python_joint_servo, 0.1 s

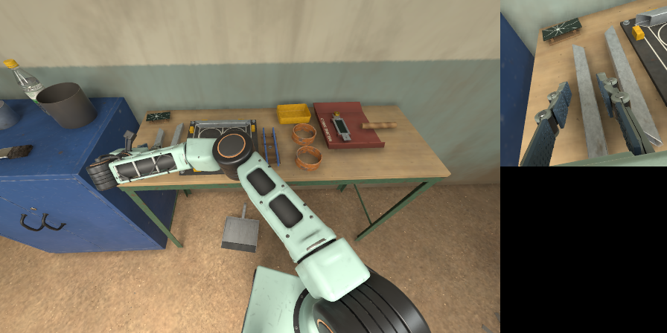R joints -41 89 75 70 -141 85 -78, 419 668 875, 81 26 -53, 31 -95 0, 43. Torso joints 325. Base. Camera -7 154 1454, 59 16 -79, 26 -97 0
arm.servo_j([-0.720, 1.545, 1.317, 1.216, -2.469, 1.482, -1.360])
arm.gripper.move(0.043)
torso.move(0.325)
base.move(0.000, 0.000, 0.000)

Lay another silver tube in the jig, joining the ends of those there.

arm.servo_j([-0.728, 1.568, 1.289, 1.162, -2.481, 1.425, -1.359])
